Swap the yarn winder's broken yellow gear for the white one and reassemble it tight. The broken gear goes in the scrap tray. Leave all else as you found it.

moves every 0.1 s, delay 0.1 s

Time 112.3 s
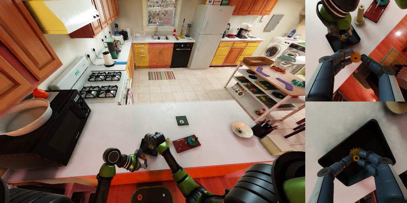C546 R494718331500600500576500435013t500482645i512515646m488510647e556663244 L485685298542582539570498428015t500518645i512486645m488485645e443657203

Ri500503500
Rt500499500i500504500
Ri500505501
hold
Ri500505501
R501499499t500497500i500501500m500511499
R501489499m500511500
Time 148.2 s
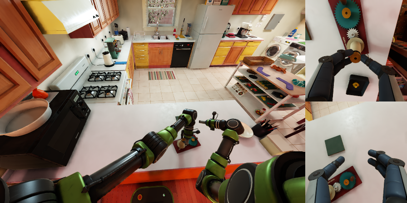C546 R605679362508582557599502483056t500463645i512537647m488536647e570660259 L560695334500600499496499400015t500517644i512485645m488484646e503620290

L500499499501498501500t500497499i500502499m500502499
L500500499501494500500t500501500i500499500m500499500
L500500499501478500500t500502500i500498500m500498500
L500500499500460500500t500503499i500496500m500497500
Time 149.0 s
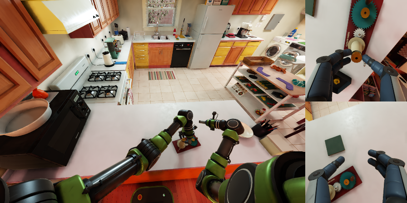C546 R605679362508582557599502483056t500463645i512537647m488536647e570660259 L560695335499600500558501418026t500523644i512481646m488480646e492636282

L501501498500442500500i500497500m500498500
L501501498500442500500t500501501i500497501
L501500498500443499500i500497501m500498501
L501501498501443499500t500501501
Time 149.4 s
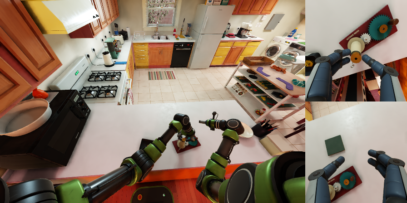C546 R605679362508582557599502483056t500463645i512537647m488536647e570660260 L560695335499600500597501475028t500523645i512478646m488478646e485645274

L501501499501443500500
L501501499501446500500t500501500i500499500
L502500499500462500500
hold
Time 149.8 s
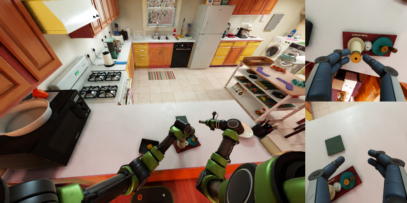C546 R606679362508582557599502483056t500463645i512537647m488536647e570660260 L560695335500600500591500541031t500524645i512477647m488477647e483649267

L502501499500494500500
hold
hold
hold
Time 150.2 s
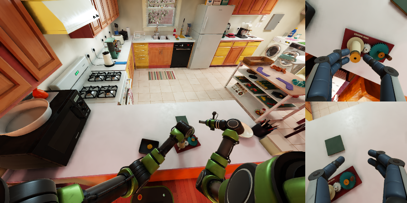C546 R605679362508582557599502483056t500463645i512537647m488536647e570660260 L560695335500600500587500550031t500525645i512477647m488477647e483649267

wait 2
L501500498500501500500t500496500i500505500m500506500
L501500497500502500500
L501500497500505500500t500496500i500505500m500506500
L501501498500511500500t500496500i500504500
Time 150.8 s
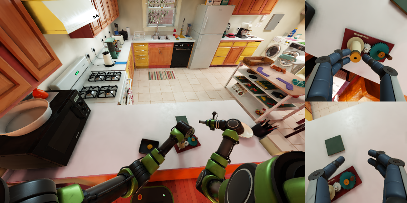C546 R605679362508582557599502483056t500463645i512537647m488536647e570660260 L560694335500600500588500548024t500522645i512480647m488481647e483649267

L501501499500529501500t500501500i500501500m500501500
L501502499500548501500t500495498i500504498m500505498
L502501498500562500500t500489496i500508497m500509497
L502501498500567499500t500487495i500509497m500510496
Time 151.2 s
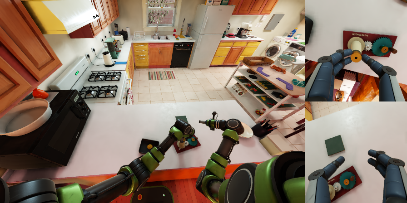C546 R605679362508582557599502483056t500463645i512537647m488536647e570660260 L560695334499600500599501512018t500520645i512484646m488485646e484647271

L502500498500568499500t500487496i500509497m500509497
L501500498500568499500i500509497
L501499498499567500500t500488496i500510497m500509497
L501500498499567500500
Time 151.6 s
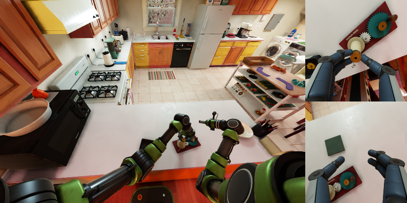C546 R605679362508582557599502483056t500463645i512537647m488536647e570660259 L560695334500600501576501436016t500518644i512484646m488486646e491638281

L501500499499567500500
L501499498499564500500
L501499497499545500500
hold
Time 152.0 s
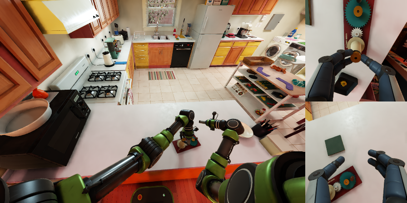C546 R605679362508582557599502483056t500463645i512537647m488536647e570660260 L560695334500600500508500400015t500518644i512485646m488486646e502622289

L501499497500507500500
hold
hold
L501500498501498501500t500492497i500508497m500508497
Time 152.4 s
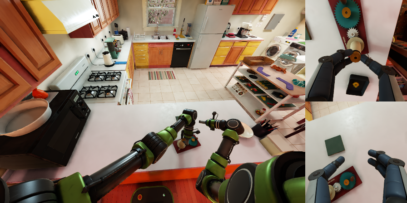C546 R605679361508582557599502483056t500463645i512537647m488536647e570660259 L560695333500600499496499400015t500517644i512484646m488485646e502620289

L501500498501493501500t500497499i500503499m500503499
L502500498501477500500t500501500i500499500m500499500
L502500499501460500500t500502500i500498500m500498500
L501500499501447500500t500503500i500497500m500497500
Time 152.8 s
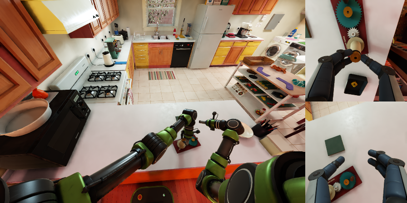C546 R605679362508582557599502483056t500463645i512537647m488536647e570660259 L560695334500600500511500401018t500519645i512483646m488484647e499626287

L501501499500443500500t500504500i500496500m500497500
L501501498500442500500
L501501499500442499500i500497500m500496500
L501501499500442500500i500497500m500496500
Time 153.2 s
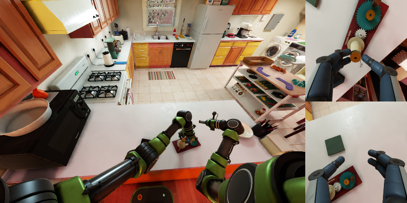C546 R605679362508582557599502483056t500463645i512537647m488536647e570660260 L560695334499600500571501430026t500523645i512479646m488480647e490639280

L501501499500442500500t500501501
L502501498500443500500
L501501498501443500500t500501501
L501501499501443500500t500501500
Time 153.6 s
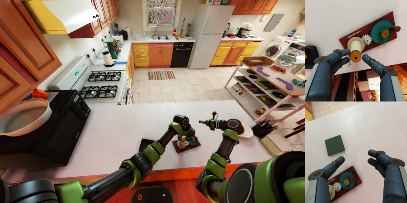C546 R605679362508582557599502483056t500463645i512537647m488536647e570660260 L560695334499600499600501492030t500524645i512477646m488477647e484647272

L501501499501446500500
L502501499501462499500
hold
L502500499500494500500
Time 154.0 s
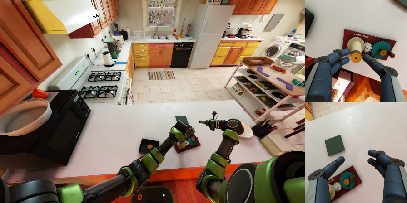C546 R605679362508582557599502483056t500463645i512537647m488536647e570660260 L560695335500600500588500547031t500525645i512477646m488477647e483650267

hold
L501501498
Lt500496500i500504500m500504500
L501501498500501500500t500495500m500505500
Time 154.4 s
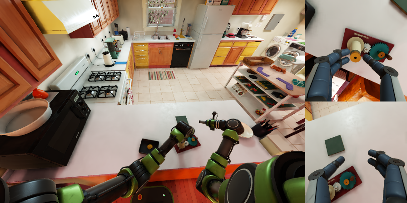C546 R605679362508582557599502483056t500463645i512537647m488536647e570660260 L560694334500600500587500550031t500525645i512477646m488477647e483649267

L501501498500502500500i500504500m500505500
L501501499500505500500t500495500i500504500m500504500
L501501499500512500500t500498500i500501500m500502500
L501501499500530501500t500494498i500504499m500504499
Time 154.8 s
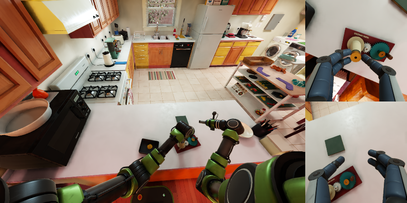C546 R605679362508582557599502483056t500463645i512537647m488536647e570660260 L560694334500600500589500546021t500520646i512482646m488482647e483649267

L501501498500548501500t500489495i500507497m500508497
L501501498500561500500t500486494i500509497m500510496
L501501498500566499500
L501500498500568499500t500486495i500509497m500509497
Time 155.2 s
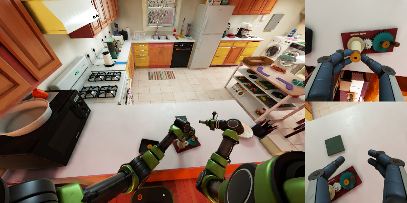C546 R605679362508582557599502483056t500463645i512537647m488536647e570660260 L560695334499600500600501492017t500518644i512483646m488484646e485645273

L500500498499568499500i500510497
L500500499499568500500
L501500499499568500500
L501500499499568500500
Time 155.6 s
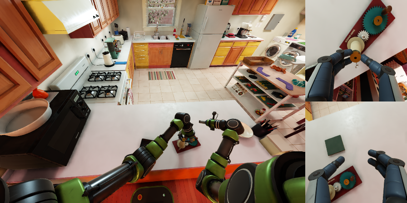C546 R605679362508582557599502483056t500463645i512537647m488536647e570660260 L560695334500600501563501422017t500518644i512484646m488485646e493634284

L500499498499565500500
L500499497499546501500
hold
hold
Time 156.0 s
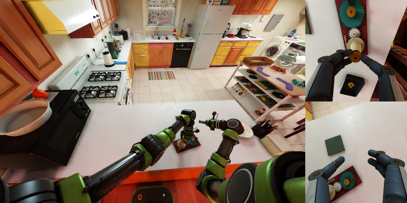C546 R605679362508582557599502483056t500463645i512537647m488536647e570660260 L560695334500600500499500400017t500518644i512483646m488484646e502621290

hold
hold
L501500498500498500500t500493498i500505499m500505499
L501500498500494500500t500501500i500501500m500501500
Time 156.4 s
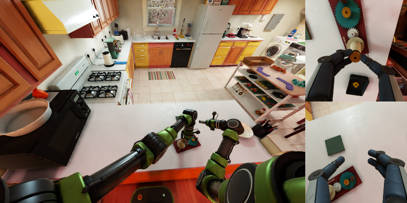C546 R605679362508582557599502483056t500463645i512537647m488536647e570660259 L560695334500600500497500400017t500517644i512483646m488484646e503620289

L501500499500478500500t500502500i500499500m500499500
L501501499500460500500t500502500i500497500m500497500
L501501499500448500500t500503500i500496500m500497500
L500501498500443500500i500496500m500497500
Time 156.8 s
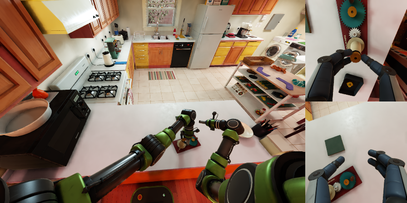C546 R605679362508582557599502483056t500463645i512537647m488536647e570660259 L560695334500600500527500404022t500520645i512481646m488481647e496629286

L501500498500443500500m500497500
L501500498500442500500t500502500i500498500m500497500
L501501498500442500500i500498500
L501501498500442500500t500502500m500498500
